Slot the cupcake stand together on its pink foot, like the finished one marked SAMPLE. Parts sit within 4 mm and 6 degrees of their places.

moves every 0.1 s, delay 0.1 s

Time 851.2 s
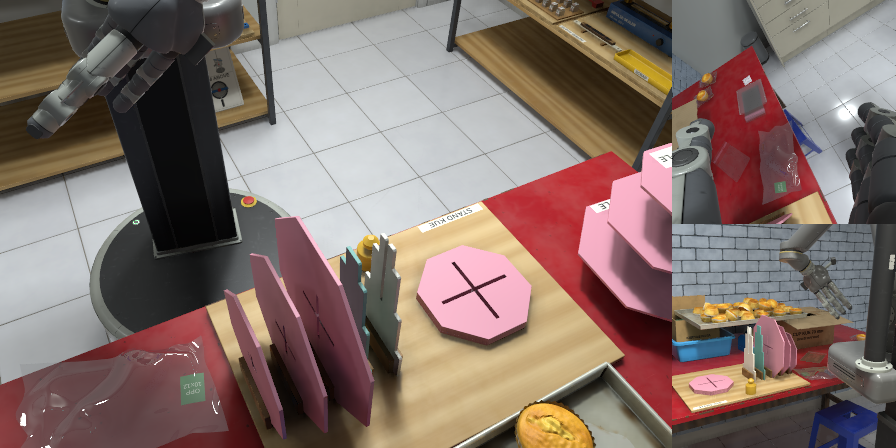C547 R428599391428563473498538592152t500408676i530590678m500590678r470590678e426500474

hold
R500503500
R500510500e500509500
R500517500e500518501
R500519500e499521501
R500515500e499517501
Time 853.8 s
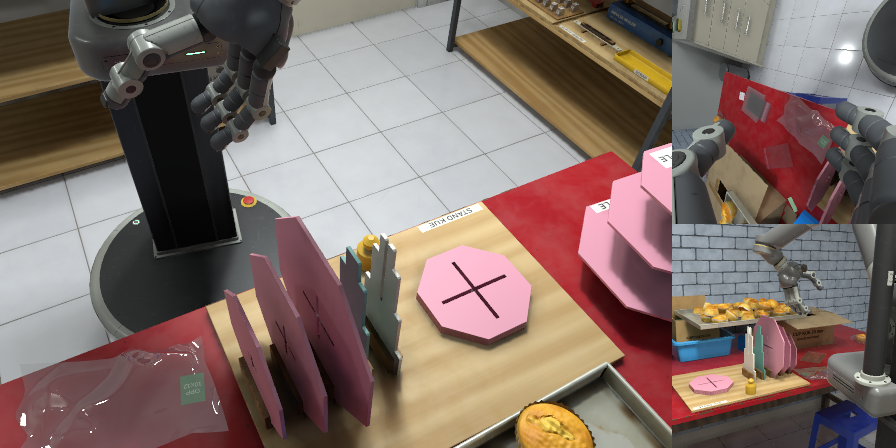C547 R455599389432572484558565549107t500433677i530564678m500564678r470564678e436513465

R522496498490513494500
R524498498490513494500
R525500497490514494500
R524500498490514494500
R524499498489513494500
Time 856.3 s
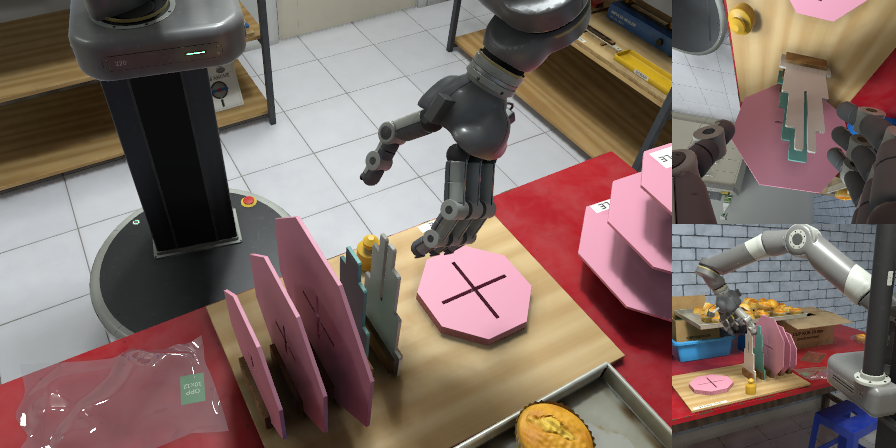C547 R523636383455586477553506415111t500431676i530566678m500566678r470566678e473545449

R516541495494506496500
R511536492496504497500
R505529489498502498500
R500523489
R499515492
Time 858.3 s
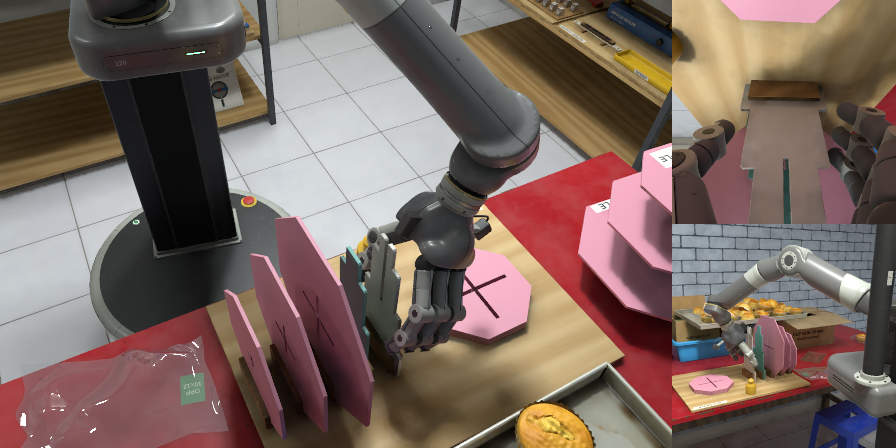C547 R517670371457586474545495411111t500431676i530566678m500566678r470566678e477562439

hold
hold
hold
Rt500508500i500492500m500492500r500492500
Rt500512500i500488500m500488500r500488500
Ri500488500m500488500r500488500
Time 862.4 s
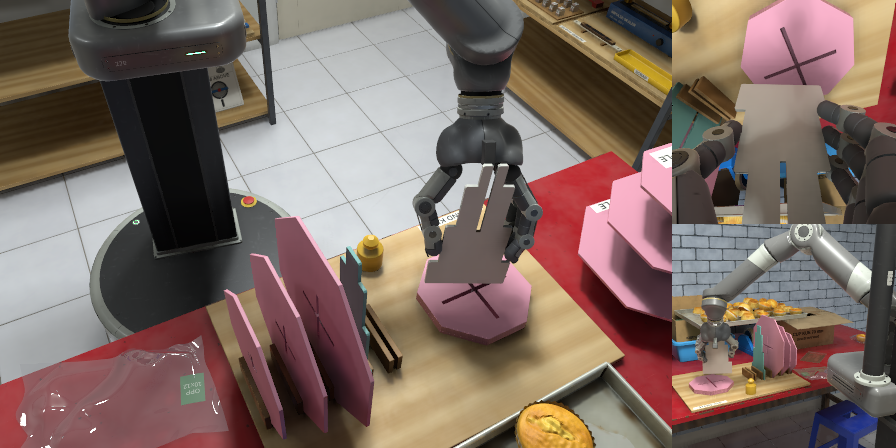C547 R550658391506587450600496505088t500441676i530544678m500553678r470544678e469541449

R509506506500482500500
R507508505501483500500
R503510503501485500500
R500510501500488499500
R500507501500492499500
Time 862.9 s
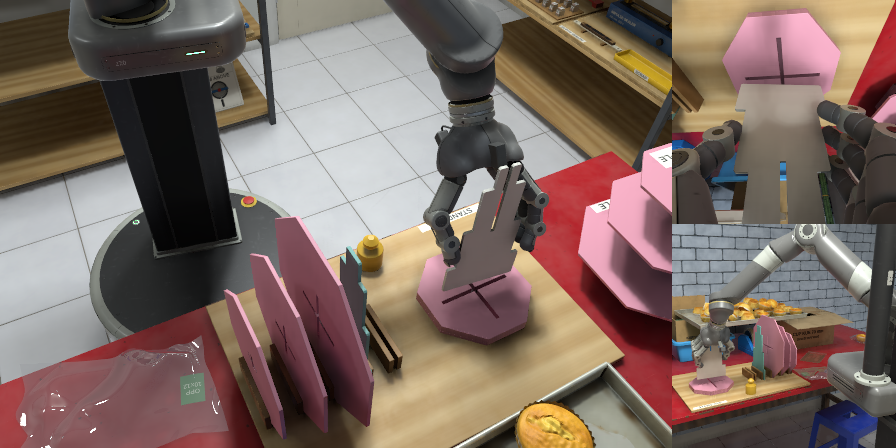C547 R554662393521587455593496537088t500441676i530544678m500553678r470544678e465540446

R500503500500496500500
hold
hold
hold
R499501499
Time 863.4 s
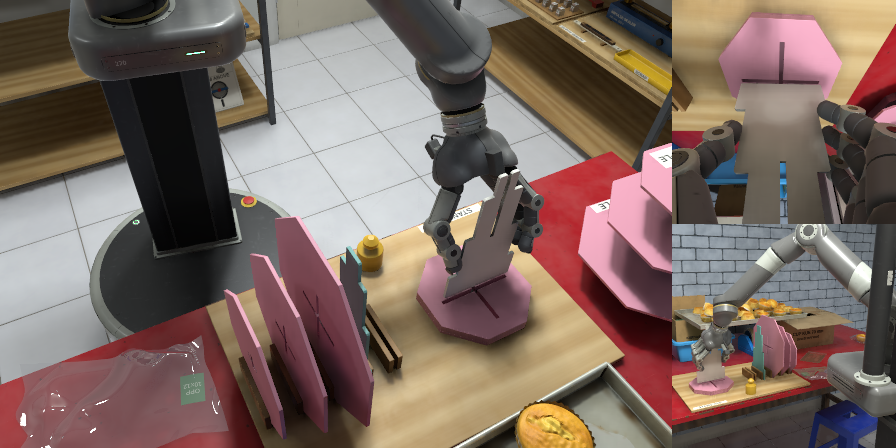C547 R555664394525587457590496544088t500441676i530544678m500553678r470544678e464541444

R499502499501499499500
R499504499
R499504499
R500504499
R500504500
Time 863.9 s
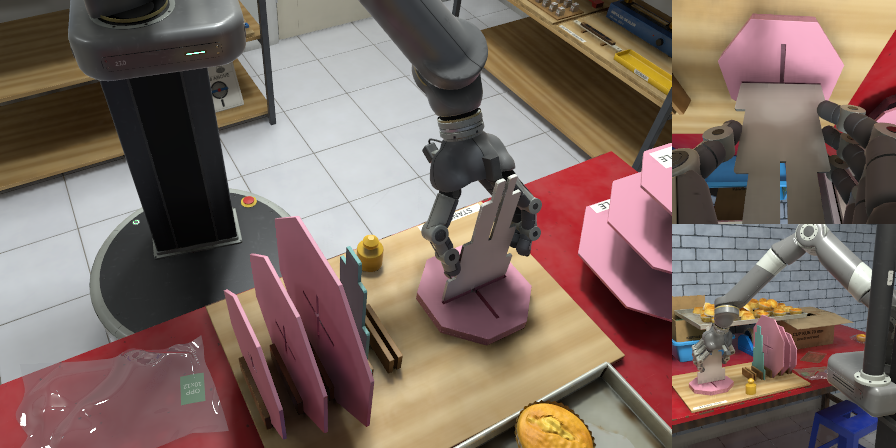C547 R554666393526587458589495545088t500441676i530544678m500553678r470544678e464541443

R499505500
R499506500
R500506500
R500507500
R499506500
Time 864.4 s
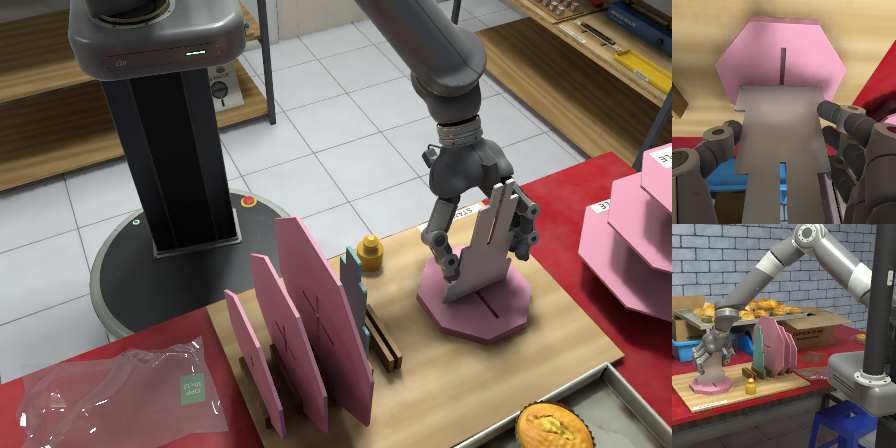C547 R554668393526587458589495545088t500441676i530544678m500553678r470544678e465543443

R499504500
R500502500
hold
hold
hold
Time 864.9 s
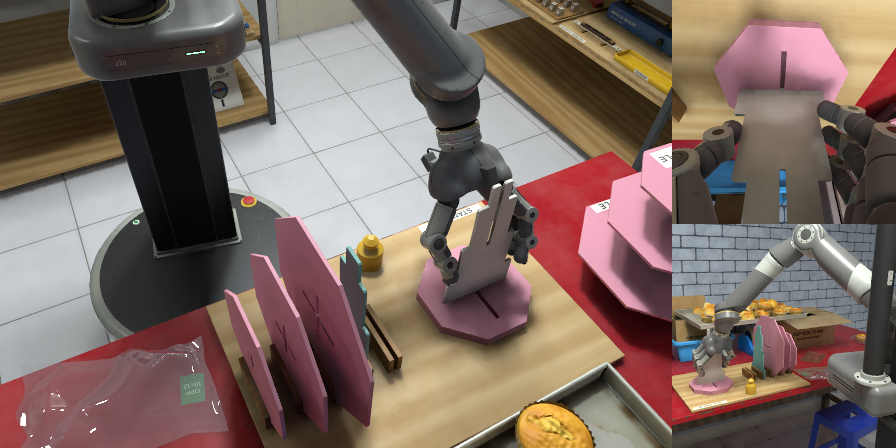C547 R554670393526587458589495545088t500441676i530544678m500553678r470544678e466543443

R500503500
R501506500
R501509500
R500509500499501501500
R500508501
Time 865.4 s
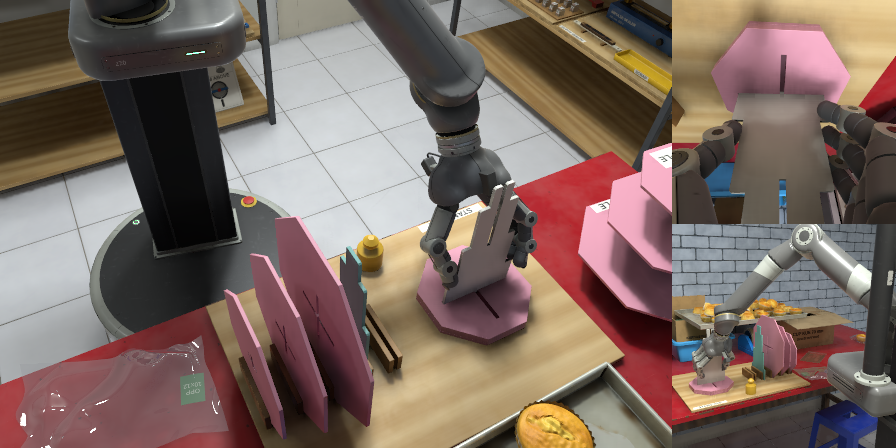C547 R554673393526587458589495545088t500441676i530544678m500553678r470544678e467545443

R500508501500500500500
R500507500
R500505499
R500505500
hold
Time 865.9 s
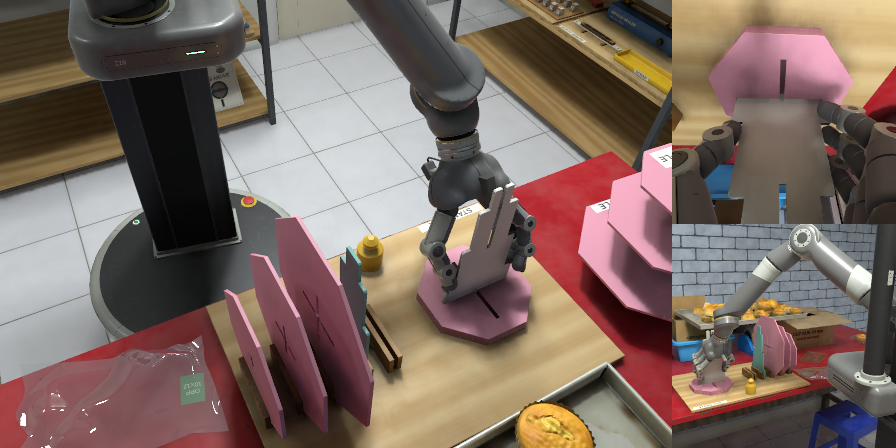C547 R555675393526586457589496545088t500441676i530544678m500552678r470544678e469546443

hold
Rt500502500m500497500
Rt500501500m500500501
R499505500t500499500i500502500m500502500r500502500
Rt500497500i500503500m500503500r500503500
Rt500495500i500505500m500505500r500505500
Rt500491500i500512500m500509500r500512500
Rt500491500i500513500r500513500
Rt500491500i500510500m500504500r500510500
Rt500493500
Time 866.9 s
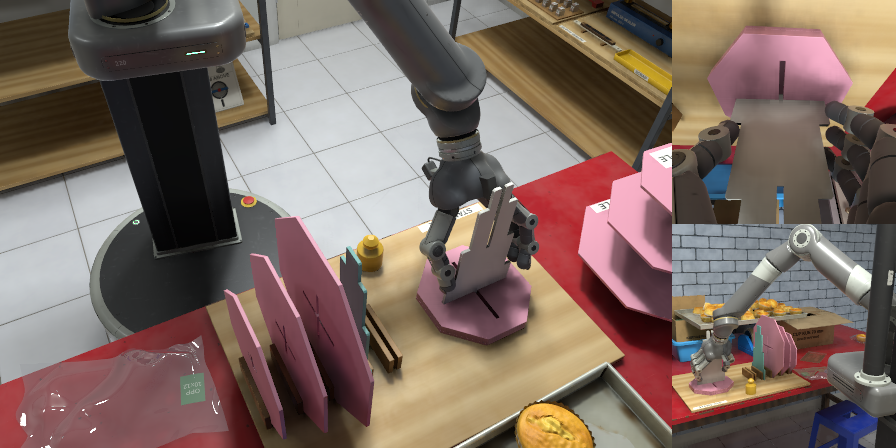C547 R555675393525587457589497545102t500435675i530556678m500560678r470556678e469546443

Rm500499500
R500498501t500499501m500499500
R499495502t500501501
R497488505t500503500
R494479510t500506500
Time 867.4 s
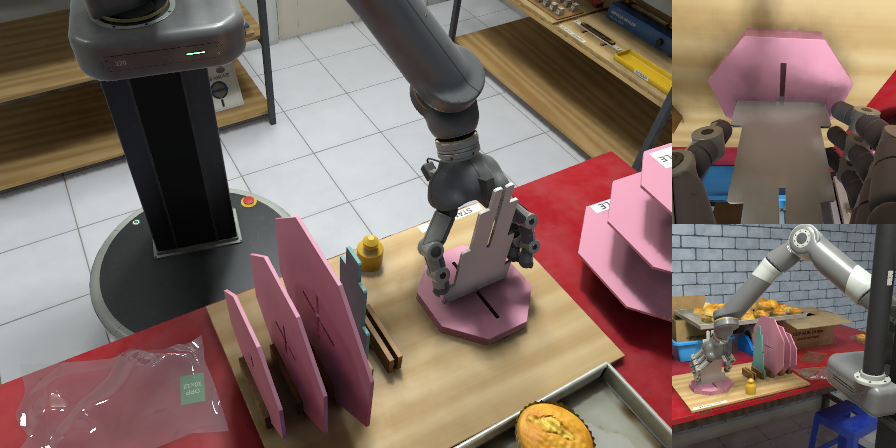C547 R554675394525587457589496545109t500428676i530560678m500561678r470560678e469546443

R492471514t500507500
R490466518500501500500t500506500
R487465518501503500500t500509500i500491500m500491500r500491500
R484466514503507500500t500512500i500488500m500488500r500488500
R481468508504511499500t500511500i500488500m500488500r500488500
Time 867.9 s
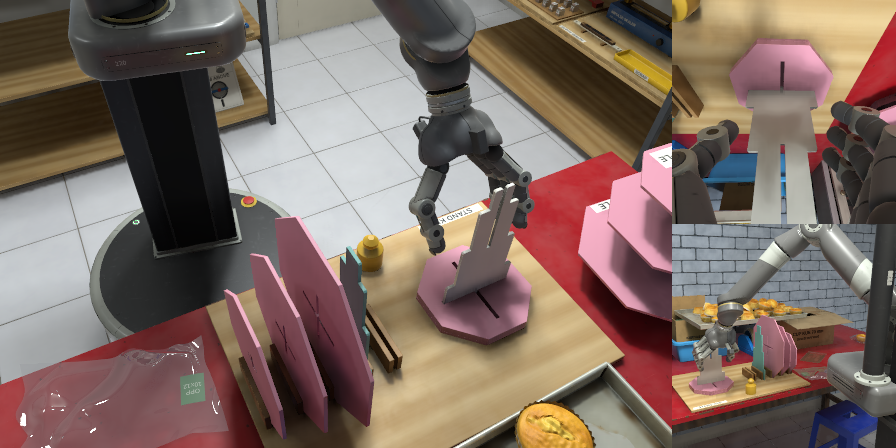C547 R549659402525587457590495543098t500437676i530558678m500559678r470558678e461533450

R479471503505514499500t500508500i500488500m500488500r500488500
R477472500506516499500t500506500i500488500m500488500r500488500e478485504
R476473499506517498500t500509500i500488500m500488500r500488500e478486504
R476473497506518498500t500512500i500495500m500495500r500495500
R477473497507518499500t500512500i500495500m500495500r500495500
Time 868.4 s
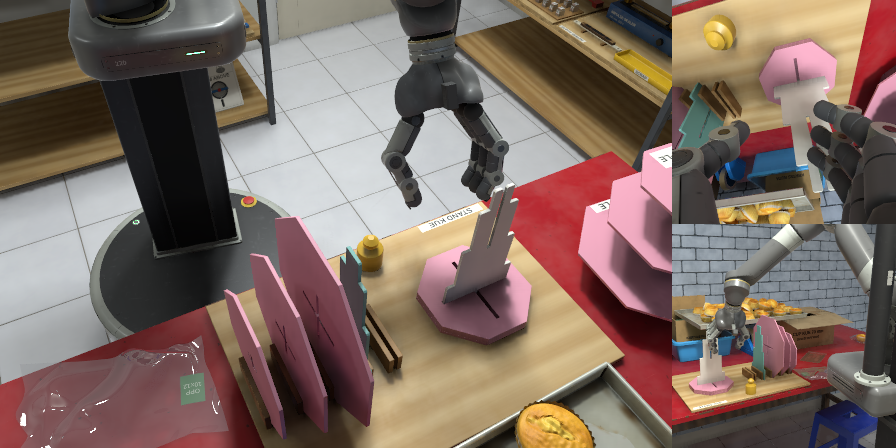C547 R539644404518589459597490521069t500449676i530541678m500541678r470541678e449523455

R479475494507518499500t500503500i500499500m500499500r500499500
R480478488506518498500t500504499i500495499m500495499r500495499
R482481483506517498500t500503500i500498500m500497500r500498500
R484483479506517499500t500505500m500498500
R484485477506518499500t500501500
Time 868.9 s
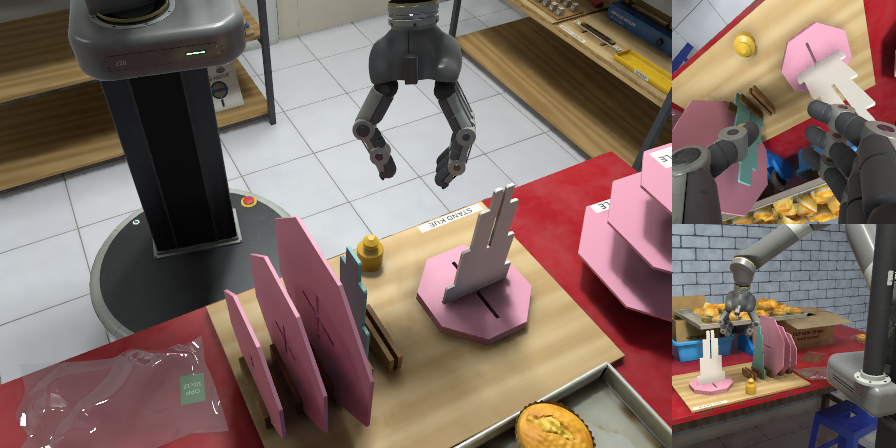C547 R527631400509593465598485485052t500459676i530534678m500534678r470534678e440518458

R484486476506518498500t500508498i500495499m500496499r500495499
R484485476506517498500t500502500i500499500m500500501r500499500
R484485475506517498500t500505500i500498500m500498500r500498500
R485486476506517498500t500499501i500502500m500502500r500502500
R486489477506517498500i500502500m500501500r500502500
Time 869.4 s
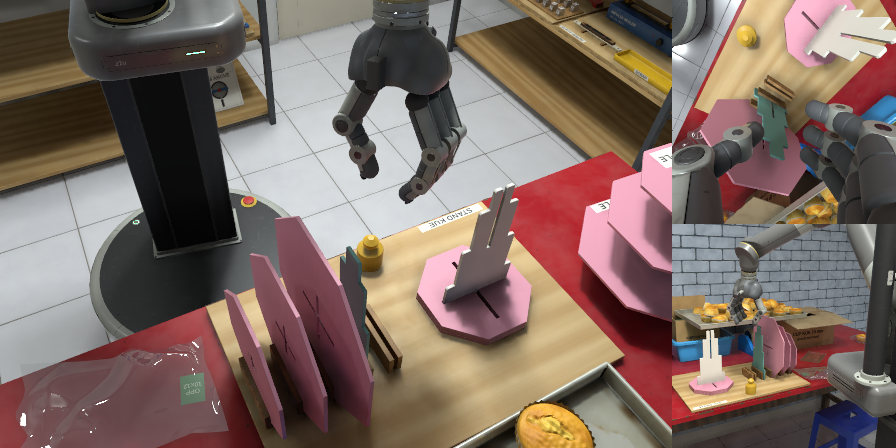C547 R517621386502597475585486449043t500465675i530532678m500532678r470532678e438519453

R487492477505517498500
R489496476505517498500
R490499477506517498500
R491502478506517498500
R492505480505515499500
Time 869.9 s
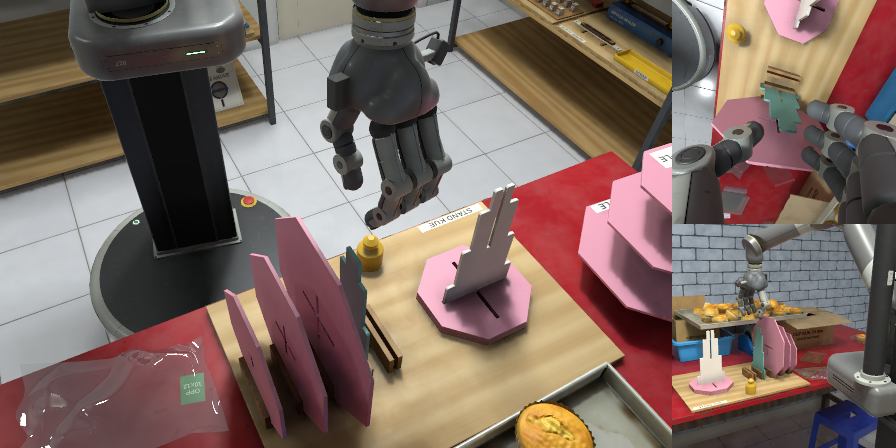C547 R510617375499599485565489425045t500465676i530533678m500533678r470533678e438524446

R492509483504512499500
R494514488502509499500
R494517492501505499500
R495515496
R497511498
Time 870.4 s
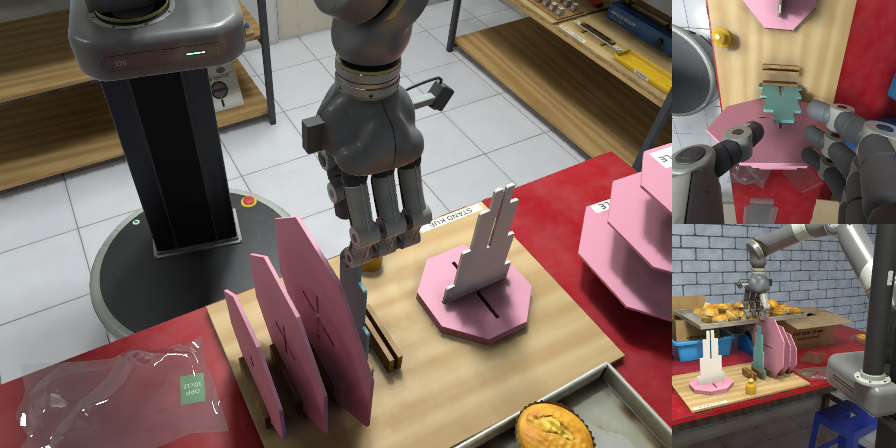C547 R506623366499600494545495411045t500465676i530533678m500533678r470533678e439530439

R499506499
R500503500
hold
hold
hold
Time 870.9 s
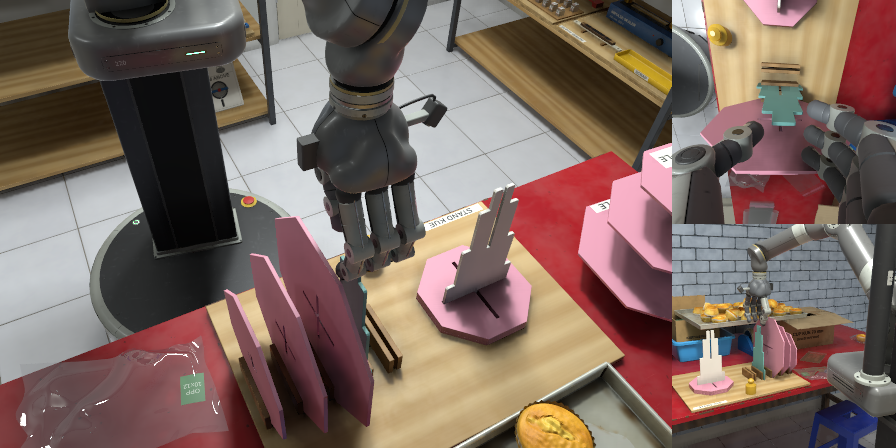C547 R505627365500600493545494411045t500465676i530533678m500533678r470533678e439531438

R499502500
R499506500
R499510500
R499513500
R499514500
R499513500
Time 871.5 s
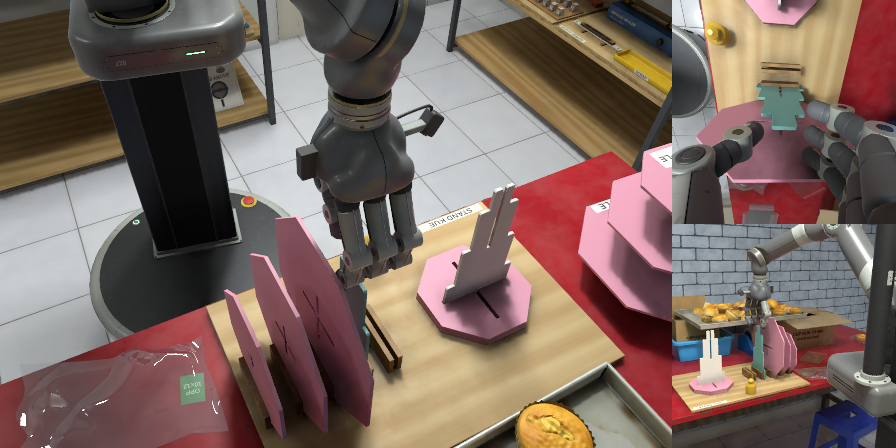C547 R505630365500600493545494411045t500465676i530533678m500533678r470533678e439531437

R500512500
R500510500
R500507500
R500504500
R500502500
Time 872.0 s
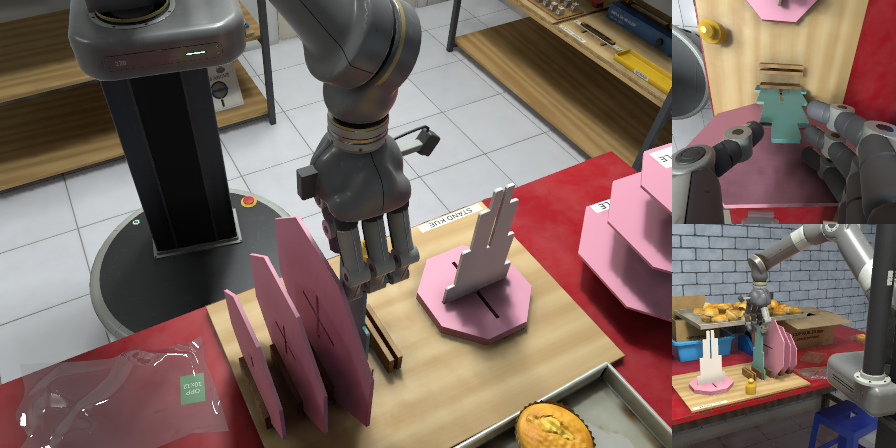C547 R504637365500600493545494411045t500465676i530533678m500533678r470533678e440533435

hold
Rt500504500i500496500m500496500r500496500
Rt500511500i500489500m500488500r500489500
Rt500504500i500497500m500497500r500497500
Rt500506499i500498500m500497500r500498500
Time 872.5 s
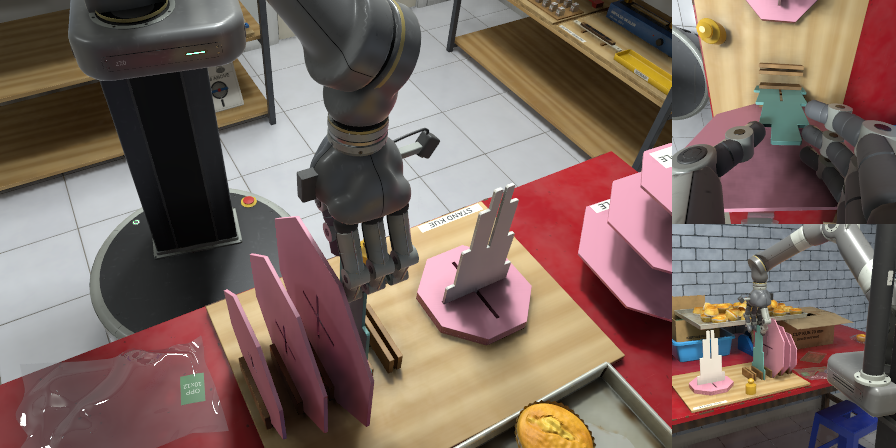C547 R504638365500600493545494411041t500467676i530531678m500531678r470531678e440533435

Rt500513496i500494498m500494498r500494498
Rt500520493i500489497m500488497r500489497
Rt500519493i500490497r500490497
Ri500493499m500485496r500493499
Rt500514495i500496500m500482495r500496500
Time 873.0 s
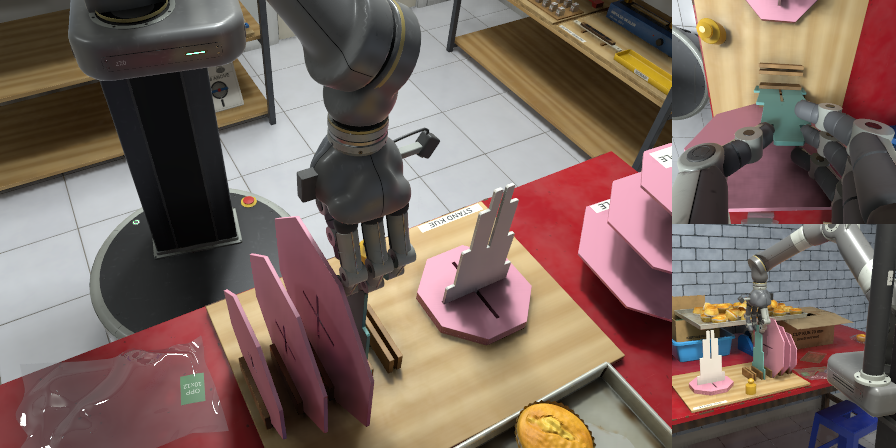C547 R504638365500600493545494411026t500479674i530518675m500529679r470518675e440533435

Rt500512496m500481495
Rt500510497m500484496
Rt500508498i500501501m500485497r500501501
Rt500506498i500502501m500486497r500502501
Rt500504499i500503501m500488497r500503501
R500499500t500503499i500504501m500489497r500504501
R500496500t500502500m500490498
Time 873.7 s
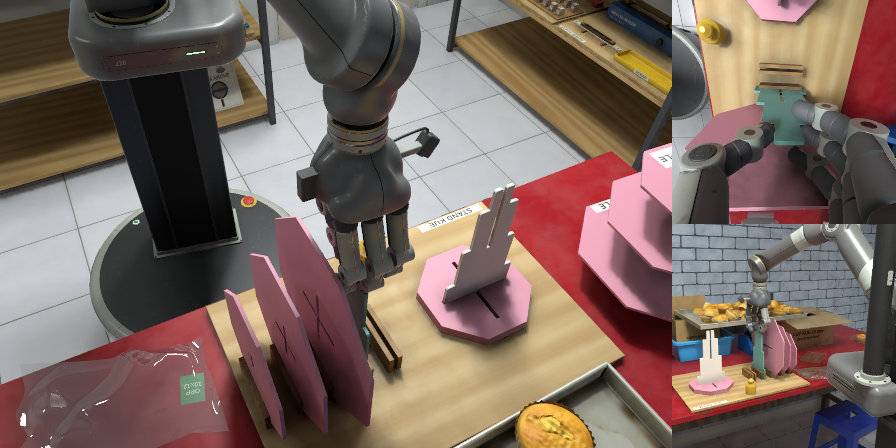C547 R504637365500600493545494411027t500478675i530517676m500528679r470517676e440533435

R500491500i500503501r500503501e497499500
R500485500t500503499m500489497
R501478500m500491497
R502471501501501499500m500492498
R504465503502501498500t500504499m500492498
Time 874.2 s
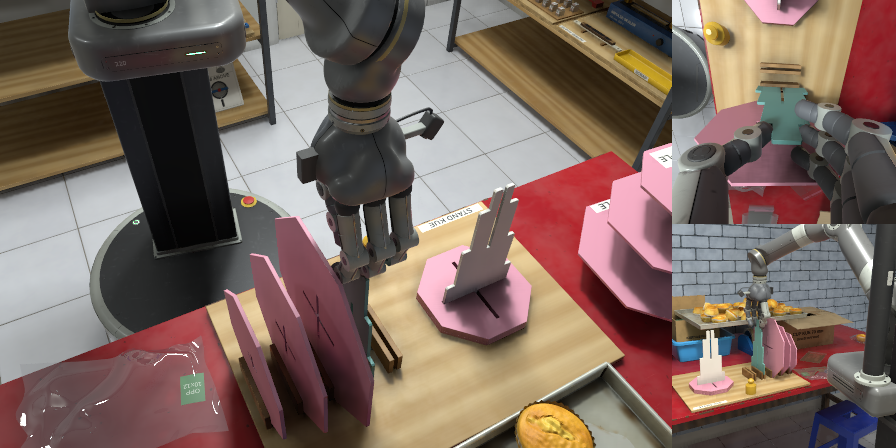C547 R505629365500600493545494411028t500476676i530520677m500527679r470520677e439532436

R505460503502500497500
R508456505502500496500m500491498
R512454507503500494500t500506499
R514454508504500493500t500506498
R515454508504500493500
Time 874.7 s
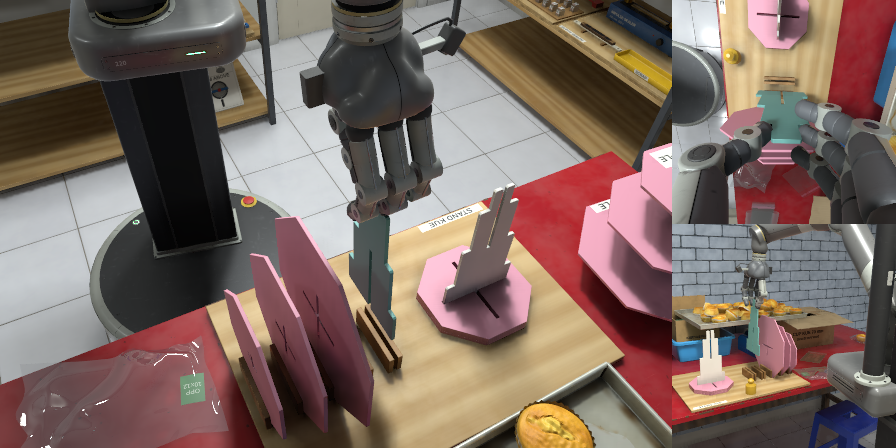C547 R509608368507600497544494410028t500475676i530520677m500526679r470520677e437527441

R517454509504500492500t500505499m500492498
R519455511505500492500t500504499
R521460512505500492500t500503499m500492498
R524466513504500493500m500493498
R527472516503500495500
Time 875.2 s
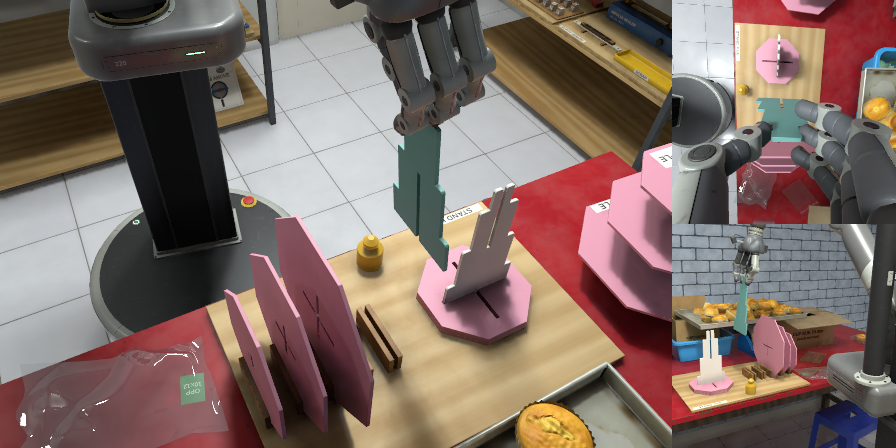C547 R521582374523597506543495410028t500475676i530520677m500526679r470520677e438527442

R530479518502500496500i500501500r500501500
R532487518
R532492518m500492498
R532497517499500500500t500504499
R529501516499500502500t500505498i500499500r500499500
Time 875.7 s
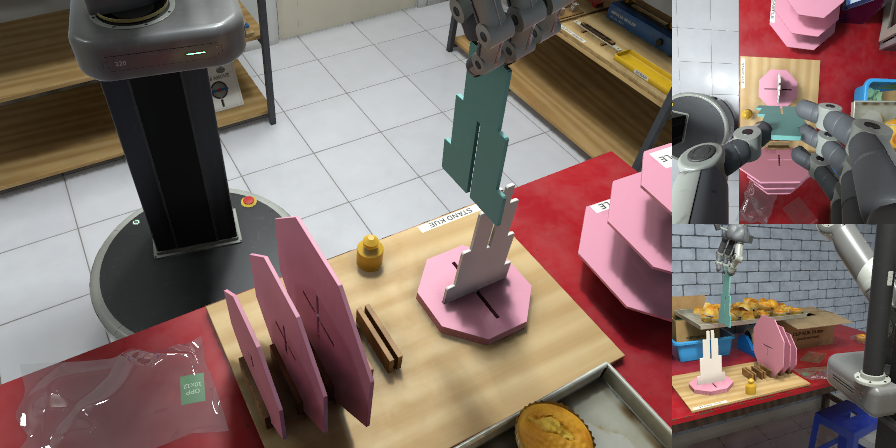C547 R538573384527596508543495410028t500475676i530521677m500526679r470521677e447530443

R524503514499500503500
R519503510498500503500
R513502507498500502500
R508502505499500502500
R504502503
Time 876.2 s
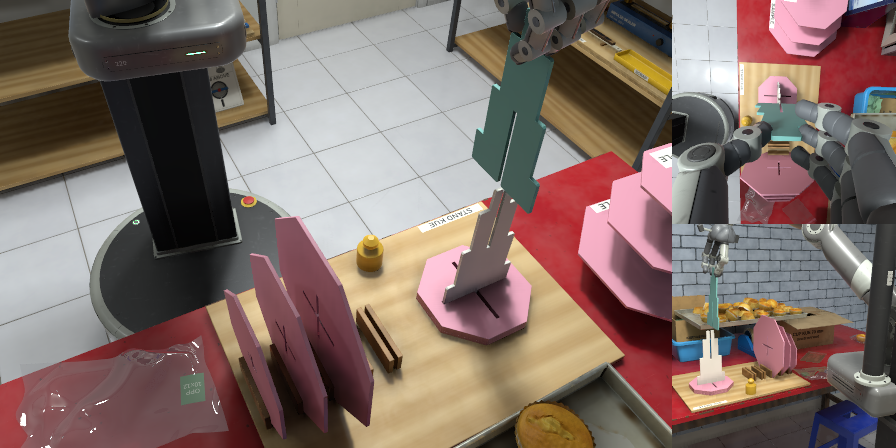C547 R549574390522597505543495410028t500475676i530520677m500526679r470520677e459536444

R502501501499500501500
hold
R500499500
hold
hold
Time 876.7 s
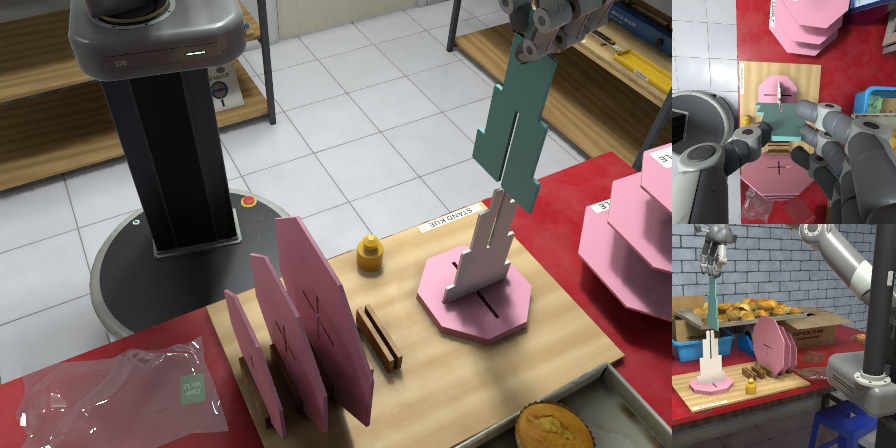C547 R550575390521598504543495410028t500475676i530520677m500526679r470520677e461538445

hold
R500500501
R502501501
R502501501
R503502502
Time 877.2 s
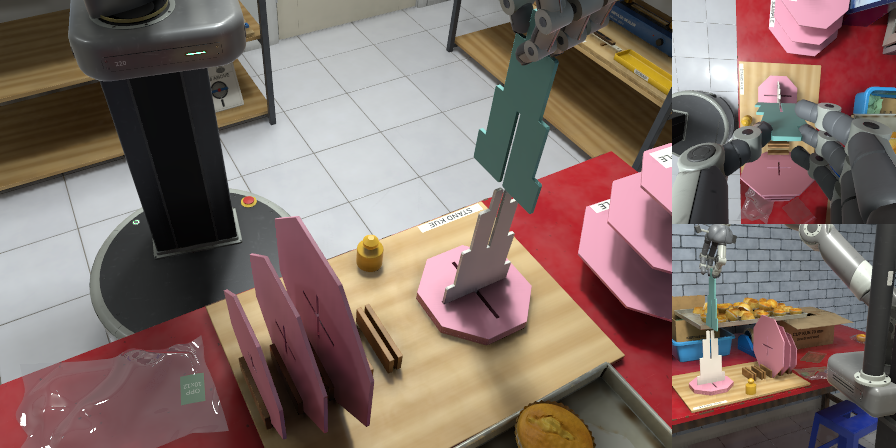C547 R551575390521598504543495410028t500475676i530520677m500526679r470520677e461538445

R503502502
R503503502
R502504501
R501504501m500491497
R501504501
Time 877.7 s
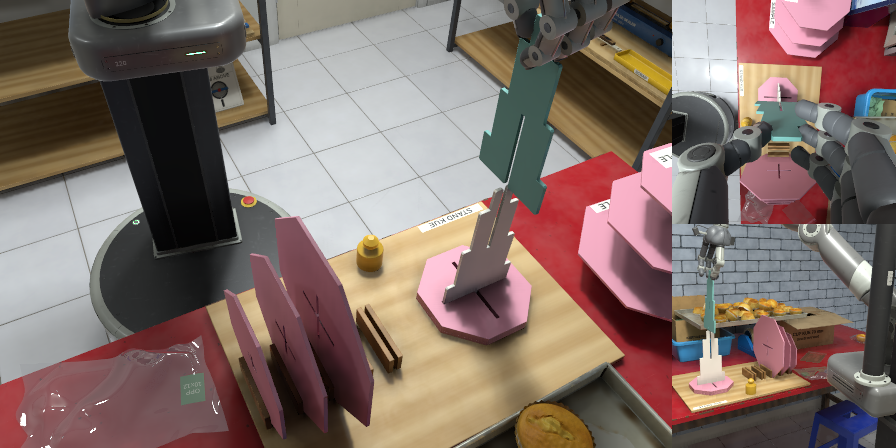C547 R552577391521598504543495410028t500475676i530520677m500526679r470520677e462538445

R500504501
R500503500t500506499
R499503499
R500503500i500499500r500499500
R500502500t500506498
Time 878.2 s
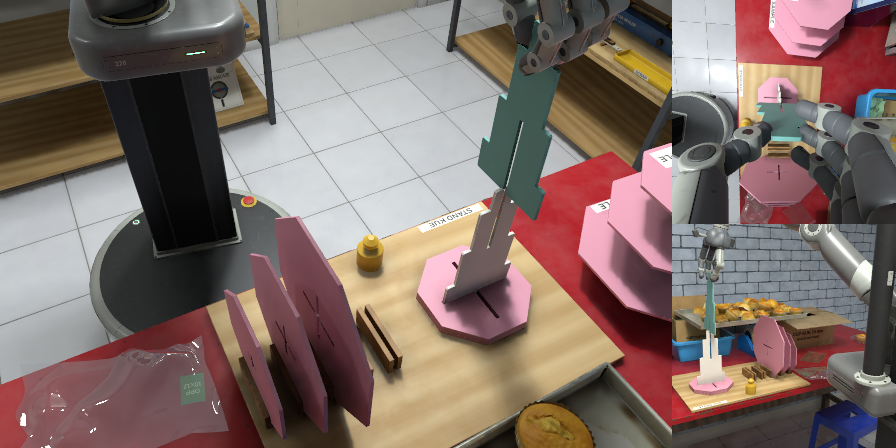C547 R552579391521598504543495410027t500476676i530520677m500526679r470520677e461537445

Rt500505498m500492498
Rt500504499i500501500r500501500
Rt500503499
Rm500493498
hold
Rt500505499m500491498
R502502500501499500500
R503505500502499501500i500499500r500499500
R504513499
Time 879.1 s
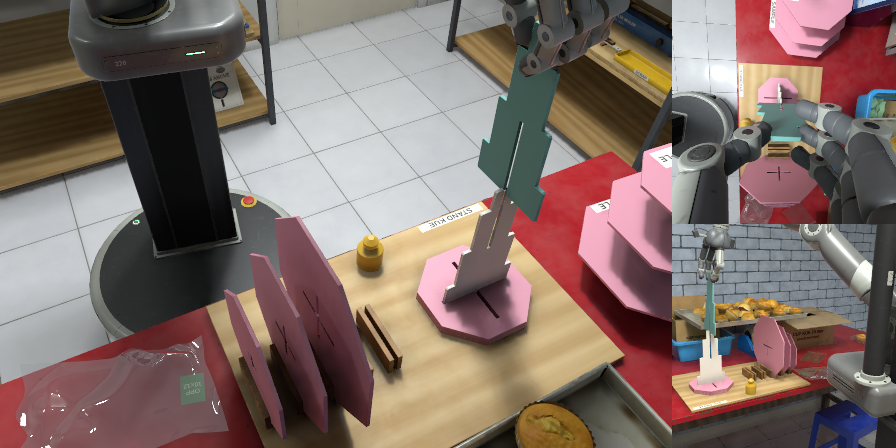C547 R552579391521598504543495410027t500475676i530520677m500526679r470520677e461538445

R504521499501500501500m500492498
R502528500e493500493
R501533500501500500500t500504499i500501500m500493498r500501500e489497493
R500534499
R500531500
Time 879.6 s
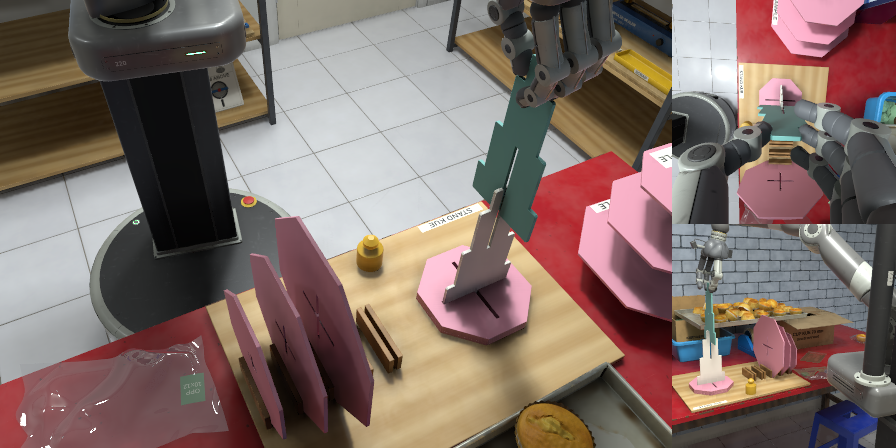C547 R554591391519598507544498410027t500475676i530520677m500526679r470520677e460539442

R500527501
R500522500
R500515500m500492498
R500509500
hold
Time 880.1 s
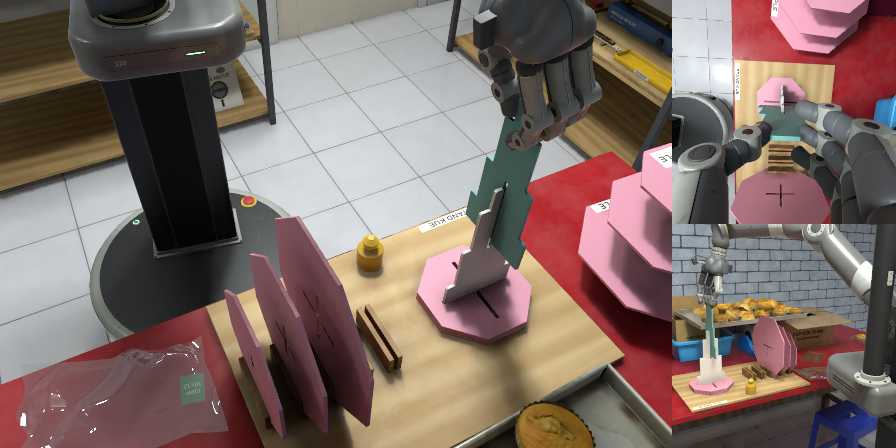C547 R554604392520598507544498410027t500475676i530520677m500526679r470520677e458539441

hold
hold
R500502500
R499503500
R499505500
R500507500
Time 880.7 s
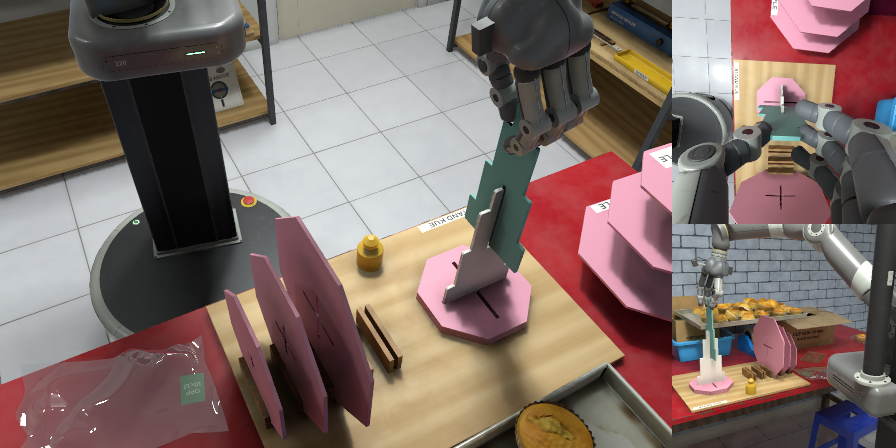C547 R554605392520598507544498410028t500475676i530520677m500526679r470520677e457538441

R500508500
R500508500
R500506500
R500506499
R500506499
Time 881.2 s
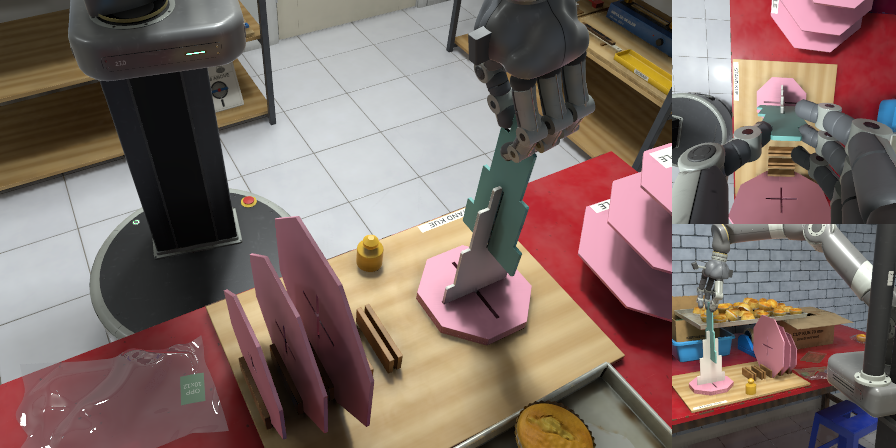C547 R554608392520598507544498410028t500475676i530520677m500526679r470520677e457538440

hold
hold
hold
R500504499501500501500
R500509500
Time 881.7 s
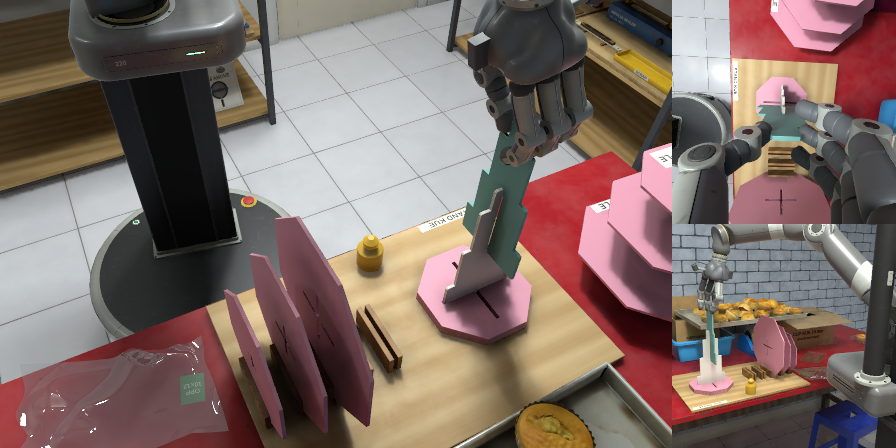C547 R554609392520598507544498410028t500475676i530520677m500526679r470520677e457538440

R501518500
R500525500
R500531500
R500535500
R500534501498500499500
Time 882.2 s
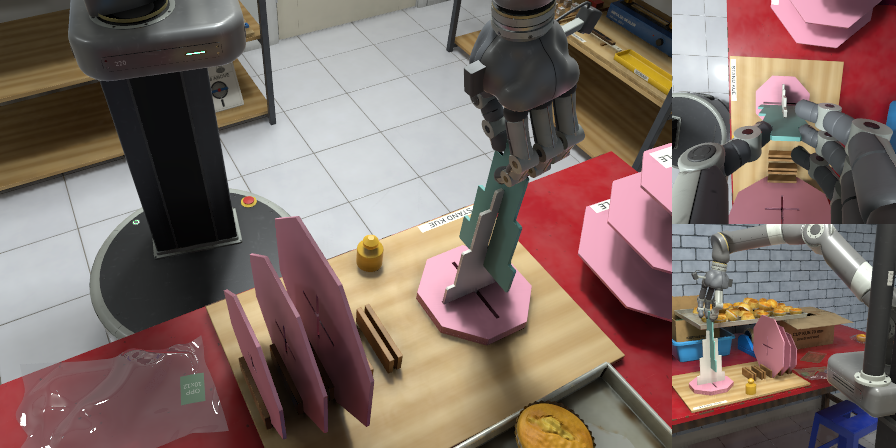C547 R554619392519598508544499410027t500475676i530521677m500526679r470521677e458541438

R500531501497500498500
R500525502497499498500
R501520501
R501515500
R501512500
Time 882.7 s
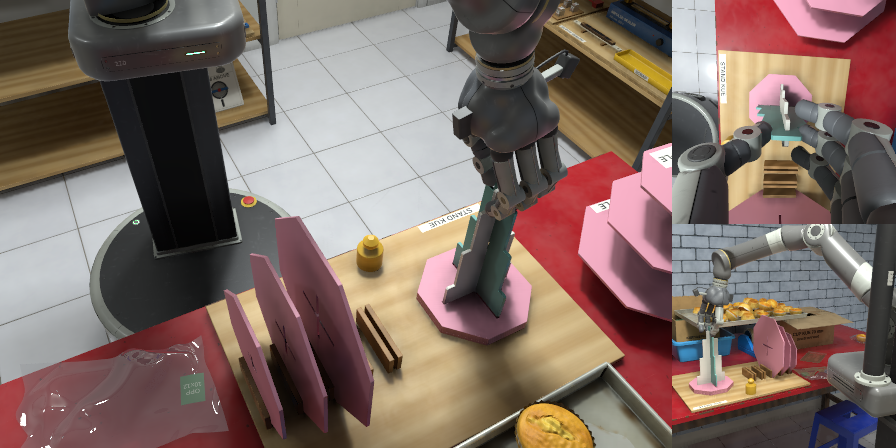C547 R554633392521598505545495411028t500475676i530521677m500526679r470521677e457541437

R501509500
R500507500
hold
Rt500505499m500492498
hold
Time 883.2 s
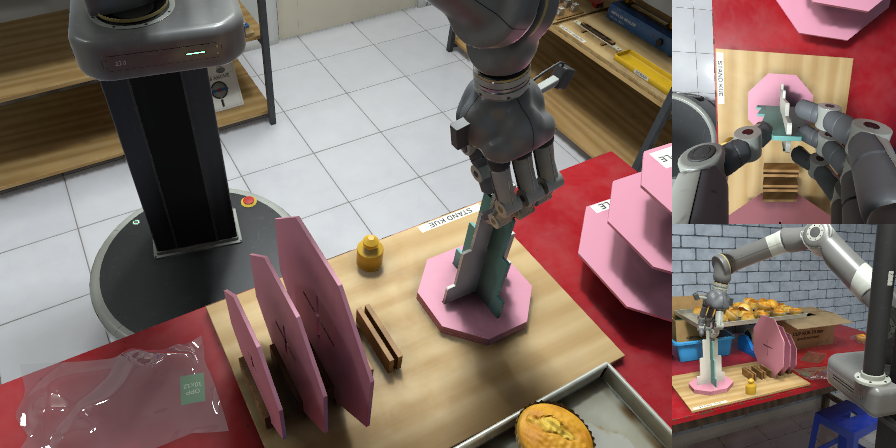C547 R554636392521598505545495411028t500476676i530521677m500527679r470521677e457542436

Ri500499500r500499500
R501505500t500503499m500493498
Rt500501500i500499500m500498500r500499500
Rt500499500i500501500m500501500r500501500
Rt500497500i500503500m500502500r500503500
Rt500495500i500505500m500503499r500505500
Ri500505500r500505500
Rt500495501
Rt500494501m500499500
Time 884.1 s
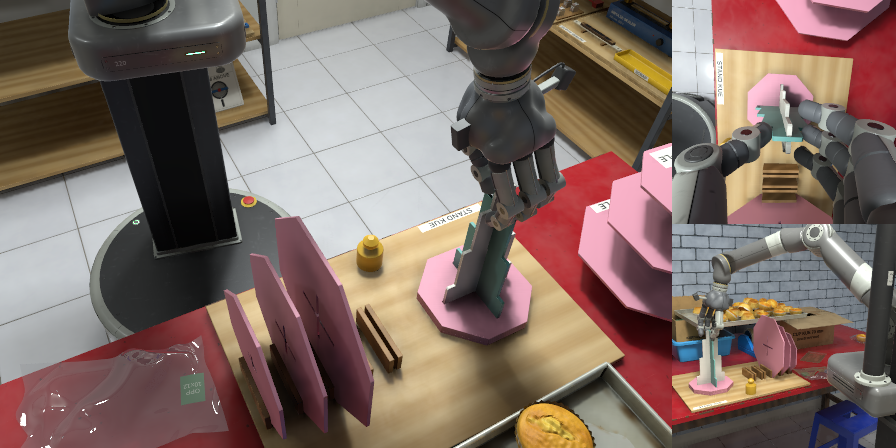C547 R554636392521598505545495411032t500475674i530525677m500531679r470525677e457542436

R500503500t500494502m500499500
R500500500t500493502
R500494500t500496501
R500484500t500499500m500499500
R499476500499501500500t500505500i500497501m500495500r500497501
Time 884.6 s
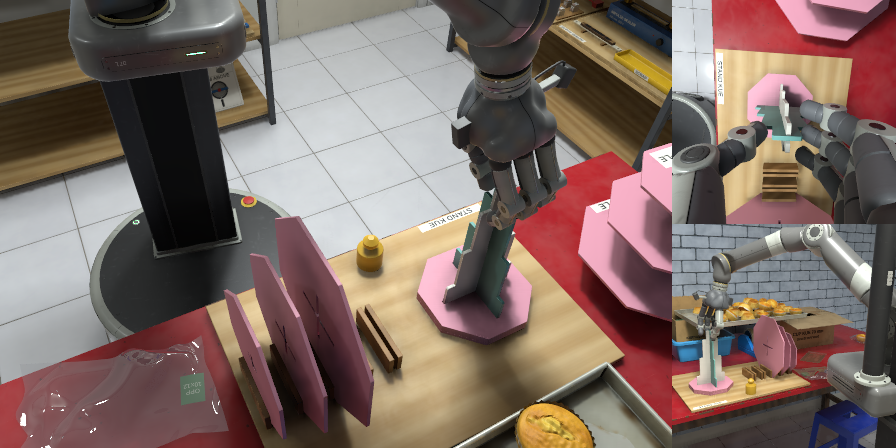C547 R554635392521598505545495411038t500469676i530526677m500530679r470526677e457542437

R495473499499503499500m500494500e491489504
R491474498500506498500t500505500i500496501m500494500r500496501e486486504
R484478496500510498500t500505500i500496500m500494500r500496500
R479483496500513498500t500503499i500498499m500498499r500498499
R476486496500516497500t500509497i500495498m500495498r500495498
